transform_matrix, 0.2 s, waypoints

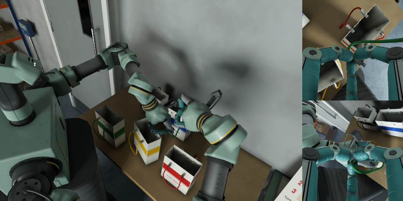R 517 -82 1330, 5 87 -48, 24 -48 -84, 7, tips 0 -12 132, 9 5 132, -10 6 132. L 506 -42 1150, 43 -33 -84, 17 -88 44, 6, tips 0 12 132, 7 -4 130, -10 -8 133. Base. Camera 224 -480 1801, 29 67 -68, 94 -35 6
right matrix: 0.969 0.242 0.053 0.517 0.072 -0.481 0.874 -0.082 0.237 -0.843 -0.484 1.330; gripper: 0.007; thumb: 0.000 -0.012 0.132; index: 0.009 0.005 0.132; middle: -0.010 0.006 0.132
left matrix: 0.887 0.166 0.430 0.506 0.326 -0.885 -0.332 -0.042 0.326 0.435 -0.839 1.150; gripper: 0.006; thumb: 0.000 0.012 0.132; index: 0.007 -0.004 0.130; middle: -0.010 -0.008 0.133
base: 0.000 0.000 0.000

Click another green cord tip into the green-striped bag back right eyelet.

right matrix: 1.000 -0.010 0.009 0.519 -0.012 -0.377 0.926 -0.090 -0.006 -0.926 -0.377 1.361; gripper: 0.006; thumb: 0.000 0.005 0.119; index: -0.013 -0.007 0.111; middle: 0.012 -0.007 0.111
left matrix: 0.842 0.099 0.530 0.497 0.271 -0.927 -0.258 -0.098 0.466 0.361 -0.808 1.129; gripper: 0.002; thumb: 0.000 0.011 0.131; index: 0.006 -0.004 0.130; middle: -0.009 -0.007 0.132
